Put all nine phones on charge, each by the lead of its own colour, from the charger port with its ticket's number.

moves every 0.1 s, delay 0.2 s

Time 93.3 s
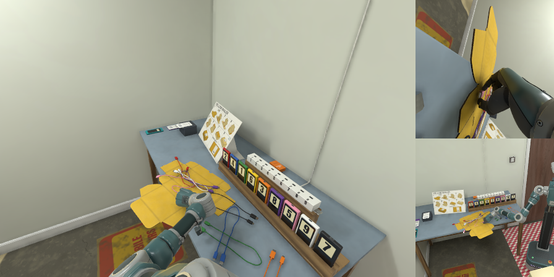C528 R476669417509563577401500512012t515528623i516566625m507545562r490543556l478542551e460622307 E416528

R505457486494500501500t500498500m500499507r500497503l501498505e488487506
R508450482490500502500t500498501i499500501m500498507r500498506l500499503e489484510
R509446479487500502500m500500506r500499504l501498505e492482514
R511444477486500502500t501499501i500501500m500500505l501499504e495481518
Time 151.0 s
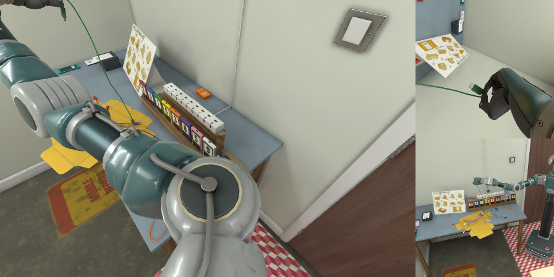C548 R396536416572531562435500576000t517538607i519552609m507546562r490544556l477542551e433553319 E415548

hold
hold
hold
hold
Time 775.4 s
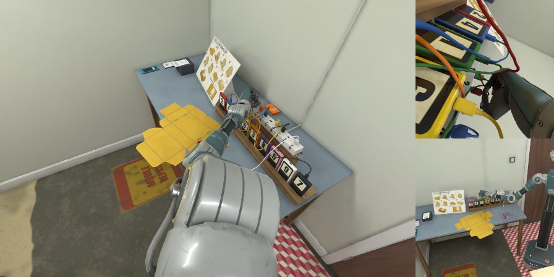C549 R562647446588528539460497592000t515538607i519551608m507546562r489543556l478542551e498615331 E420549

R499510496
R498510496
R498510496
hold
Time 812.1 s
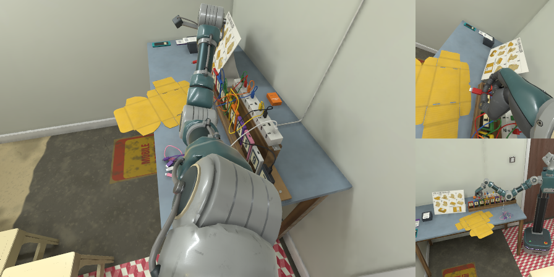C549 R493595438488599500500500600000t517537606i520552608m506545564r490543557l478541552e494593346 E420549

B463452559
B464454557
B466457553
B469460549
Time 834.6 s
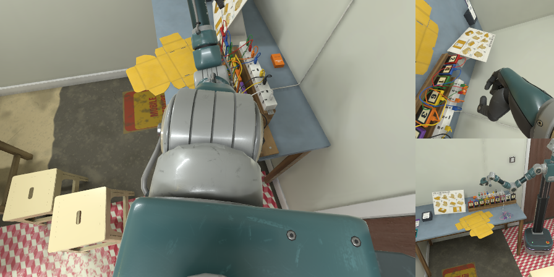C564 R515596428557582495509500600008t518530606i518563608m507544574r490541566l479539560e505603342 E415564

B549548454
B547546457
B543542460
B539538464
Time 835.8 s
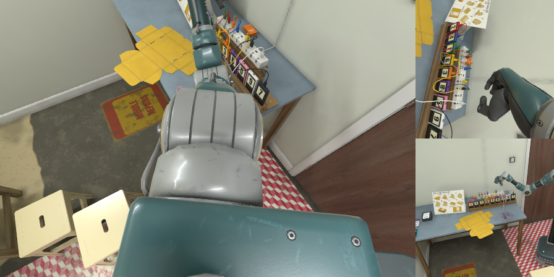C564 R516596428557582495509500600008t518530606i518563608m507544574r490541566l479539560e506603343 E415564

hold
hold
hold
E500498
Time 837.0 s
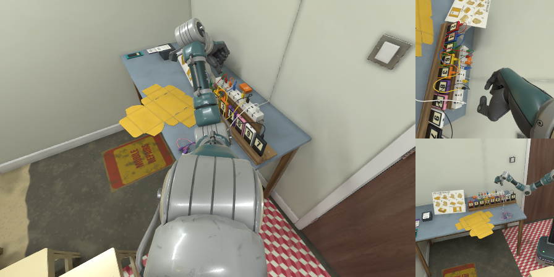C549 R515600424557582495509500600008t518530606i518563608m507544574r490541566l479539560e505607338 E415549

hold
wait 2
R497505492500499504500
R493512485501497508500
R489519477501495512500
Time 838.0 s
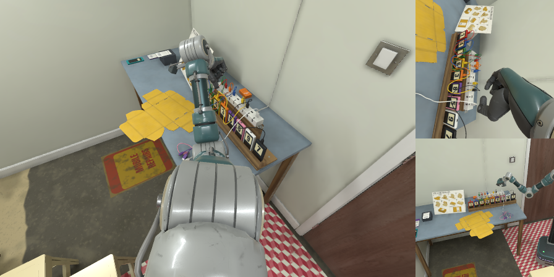C549 R509609414541591500501500600008t518530606i518563608m507544574r490541566l479539560e501619326 E415549

R489547471499491520500
R492551476498492519500
R495554480498493518500
R498553484497493516500
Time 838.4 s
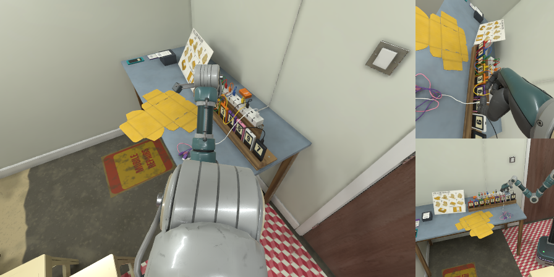C549 R504626404516599502489500599008t518530606i518563608m507544574r490541566l479539560e497628314 E415549

R500549487497494514500
R501543489498495512500
R501537491499495510500
R500529492499496508500
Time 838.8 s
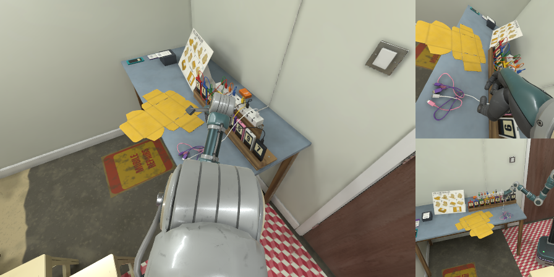C549 R501650396491600498479500598008t518530606i518563608m507544574r490541566l479539560e496634300 E415549

R500522494499497506500
R500513496499499503500
hold
R500499499500500500500
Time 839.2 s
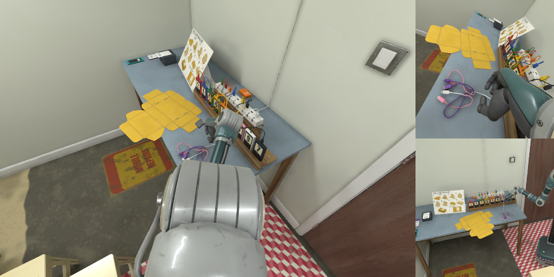C549 R501661394480598495473500596008t518530606i518563608m507544574r490541566l479539560e497635297 E415549

hold
B499499500
B498494500
B495484500
B492472500
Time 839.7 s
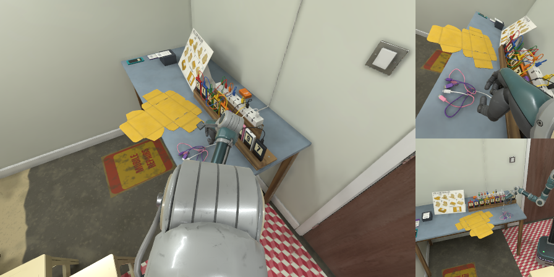C549 R501662394480598495473500596008t518530606i518563608m507544574r490541566l479539560e498635297 E415549

B489464500
B487460499
B488462499
B490468500
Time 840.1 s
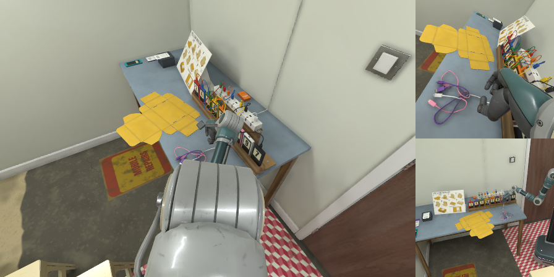C549 R501662394480598495473500596008t518530606i518563608m507544574r490541566l479539560e499635300 E415549

R499498496 B493478500
B496490500
hold
hold
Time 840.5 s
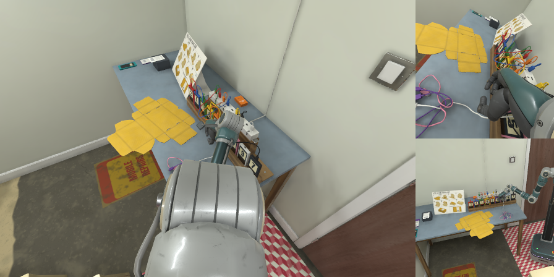C549 R501662393480598495473500596008t518530606i518563608m507544574r490541566l479539560e497635295 E415549

hold
hold
hold
hold
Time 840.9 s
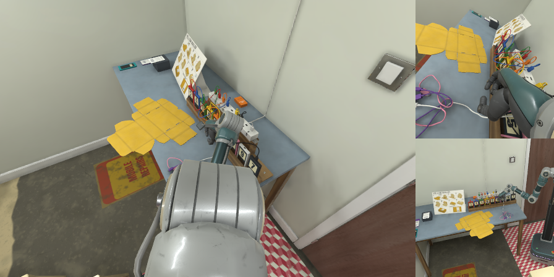C549 R501662394480598495473500596008t518530606i518563608m507544574r490541566l479539560e498635297 E415549

hold
hold
hold
hold
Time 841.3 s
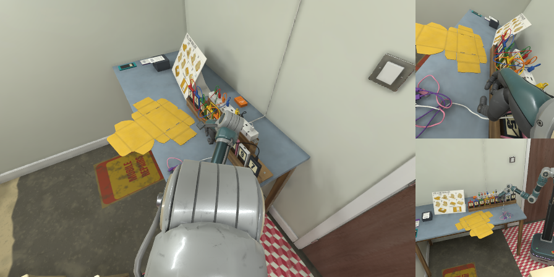C549 R501662394480598495473500596008t518530606i518563608m507544574r490541566l479539560e497635297 E415549

R493501495500495500500t499496500i499505500
R485503491500489499500t499494501i499507500
R477504487500483499500
R471506483501479499500t500497500i500502500
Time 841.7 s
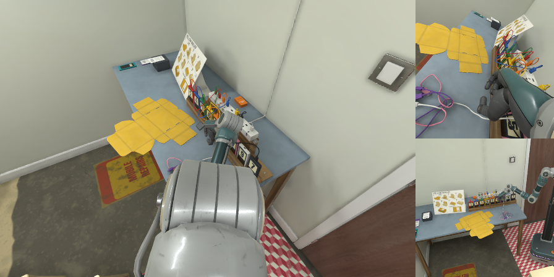C549 R498662392481598493466500594013t517527607i517567608m507544574r490541566l479539560e498635296 E415549

R465508480501474499500
R462510478501471499500
R462513478500469499500e503500502
R463516478500468500500
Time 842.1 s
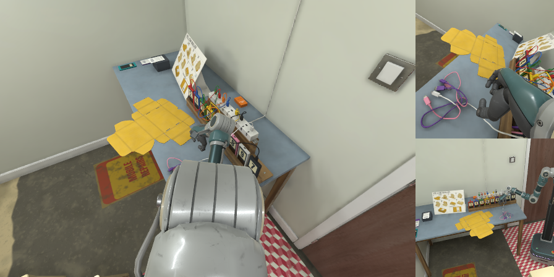C549 R484666384486598489436500577017t517524607i517569608m507544574r490541566l479539560e500636293 E415549

R465519479500468500500
R469522480500469500500
R474523482500471501500
R479524485500474501500
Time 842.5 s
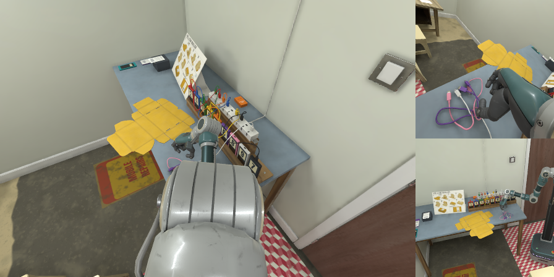C549 R470674375494599484408501540017t517524607i517569608m507544574r490541566l479539560e502636295 E415549

R485524488500479501500
R490522491500483500500
R495519494500486500500e497495512
R497515497500490500500
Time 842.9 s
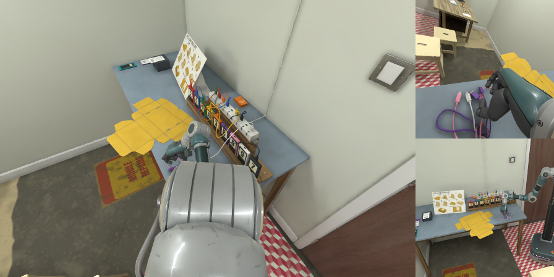C549 R464684370499598483400500508017t517524607i517569608m507544574r490541566l479539560e504634300 E415549

R499509498500495501500
hold
hold
hold
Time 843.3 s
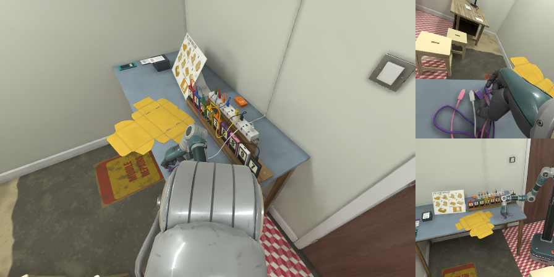C549 R463688370500598482400500499017t517524607i517569608m507544574r490541566l479539560e503633302 E415549

R500499499
hold
R499503499
R497511499501500499500
R496517500
R498517500
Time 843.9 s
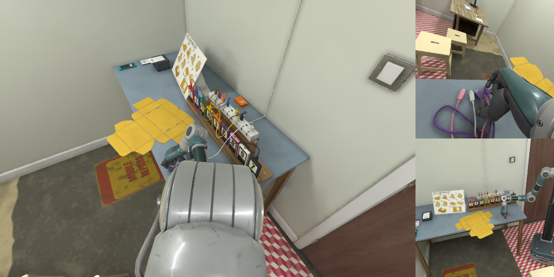C549 R463689370500598482400500499017t517524607i517569608m507544574r490541566l479539560e502633302 E415549

R500513499
R501509498500500500500
R501505499500504500500
R501502499500511500500
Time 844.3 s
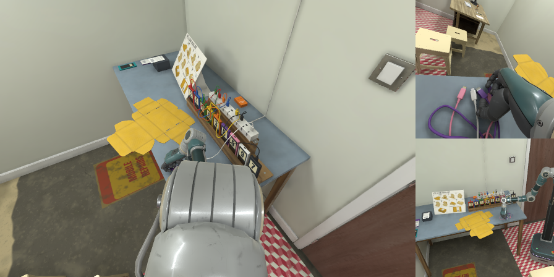C549 R462696370501599483400501499017t517524607i517569608m507544574r490541566l479539560e502633303 E415549

R501500499500517500500t500501500i500499500
R502500498500519500500
R501499499501520500500t500502499
R501500500501519500500t500505499i500496499m500500498r500500498l500500498
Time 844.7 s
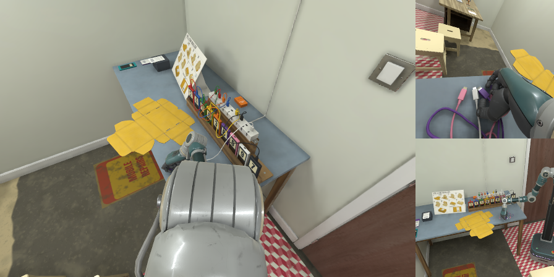C549 R462697370498598483401501516017t517524607i517569608m507544574r490541566l479539560e501635297 E415549

R501500500500519500500t501508498i501493498m500500497r500500497
R501500500500518500500t501510497i501491496m500500497r500500497l501500497e488503484
R501500499501515500500t500497501i499503501m500500502r500500502l500500501
R500500499501511500500t500493502i499506502m500500502r500500502
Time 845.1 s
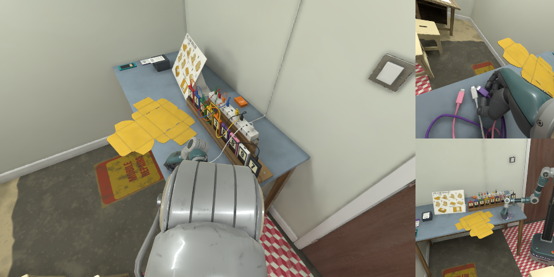C549 R462697370493599484410501543008t517530605i518563606m507544572r490541564l479539558e498637289 E415549

R500501499500506500500t500492502i499507502
Rt500497500i499503501m499500501r500500501
R501500499500501500500t500501500i500500501
Rt500501500i500499500
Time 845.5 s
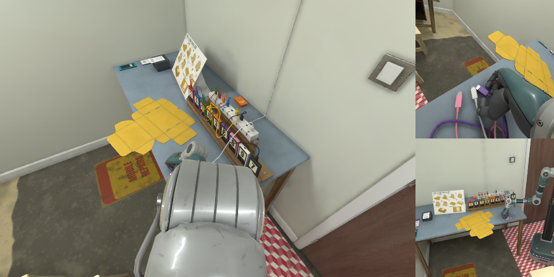C549 R462697371491599486416500555016t517525607i517568607m507544573r490541565l478539559e496637286 E415549

Rt500501500m500500501
hold
R500500499500503500500
R500500498500508500500
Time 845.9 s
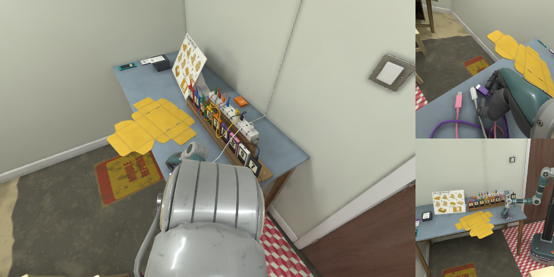C549 R462697370491599486417500555015t517526606i517568608m506543574r490540566l478539559e496637286 E415549

R499500498500512501500
R499500499500514501500
R499500499500514500500
R499500499500514500500
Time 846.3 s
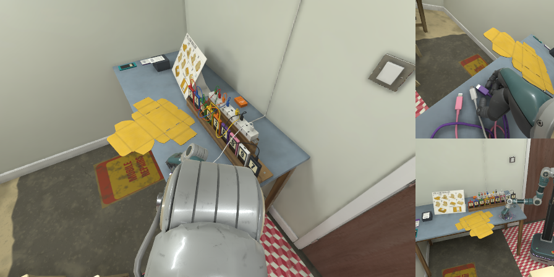C549 R462698370488598487424500565015t517526606i517568608m506543574r490541566l478539559e493638282 E415549

R499500499500511500500
hold
hold
hold
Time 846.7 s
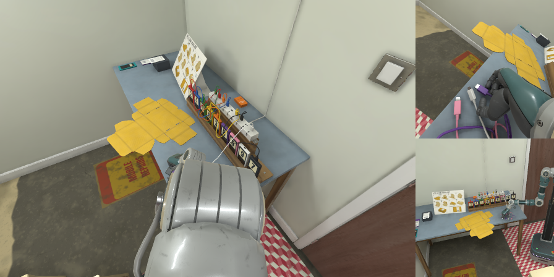C549 R461698371486598489436500577015t517526606i517568608m506543574r490541566l478539559e489638278 E415549

Rt500504500i500495500
hold
Rt500504500i500495500
Ri501495500
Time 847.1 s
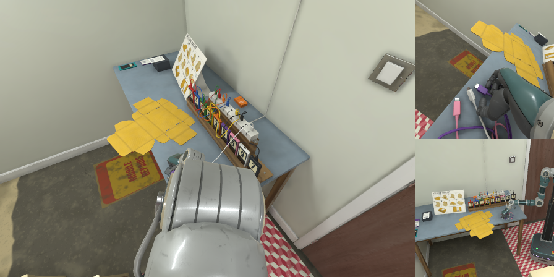C549 R461698371486598489436500577012t517528606i517566608m506543574r490541566l478539559e489638278 E415549

Rt500502500i500495500
Rt501502500i501495500
Rt500499500i500499500
Rt501504498i501495497m500500499r500500499
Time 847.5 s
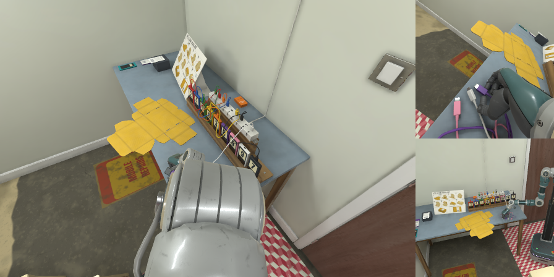C549 R461698370487598489436500577006t517531607i518561608m506543574r490541566l478539559e489638278 E415549

Rt501509496i502491495m500500497r500500497l501500497
Rt501512495i502489494
Ri502489495m500500497r500500497
Rm500500497r500500497l501500498
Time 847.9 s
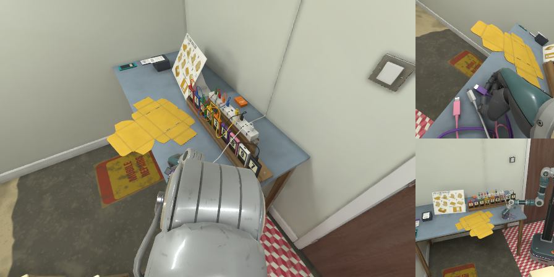C549 R461698370487598489436500577004t518532606i519559607m506543572r490541564l479540558e489638278 E415549

Rm500500497l500500498
Rt502511495i501489494m500500497r500500497l500500498
Rm500500497l500500498
Rm500500497r500501497l500501498
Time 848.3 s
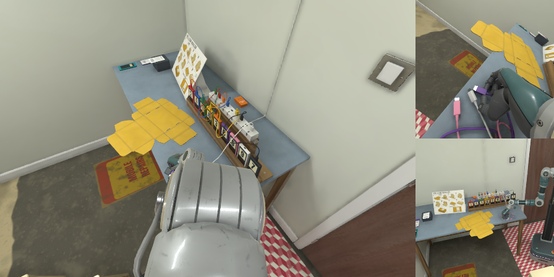C549 R461698370487598489436500577003t517533606i520559608m506544569r490540561l479540555e489638278 E415549

hold
R501500499i502488494m500500497r499501498l500501498
hold
hold
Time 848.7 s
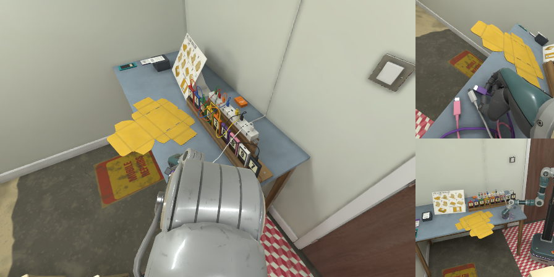C549 R461698370487598489436500577003t517533606i518559608m506544565r490541558l479541553e489638278 E415549

Rm500501499r500501499l500501499
hold
hold
R501496499t502513493i503486492r500501500
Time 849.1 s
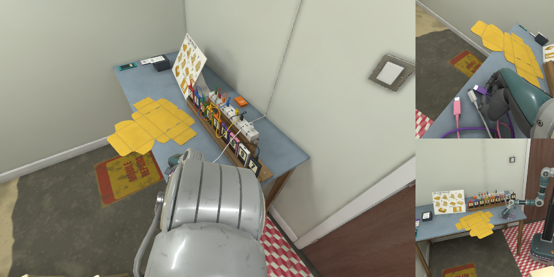C549 R461698370487598489436500577003t517533606i518559608m506544563r490542557l478541551e489638278 E415549

R501492499t503520489i505481488
R500487499t503521488i505480487e495499500
R500485499
R500489499
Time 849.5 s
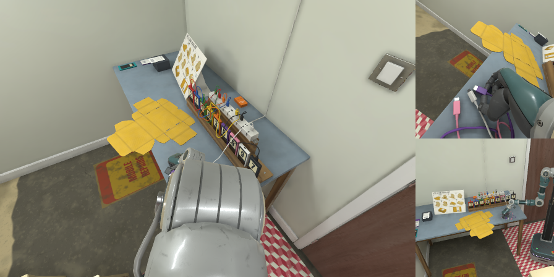C549 R462696370487598489436500577002t517534606i518558608m506545563r490543556l478542551e489637277 E415549

hold
hold
hold
R501488500500502501500
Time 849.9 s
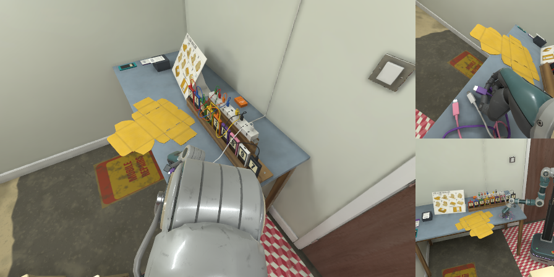C549 R461693370487598489436500577002t517534606i518558608m506545563r490543556l478542551e488637277 E415549

R501476501500504503500
R500463502499505505500
R500455503499507506500e490498503
R500446507498509507500e485496508
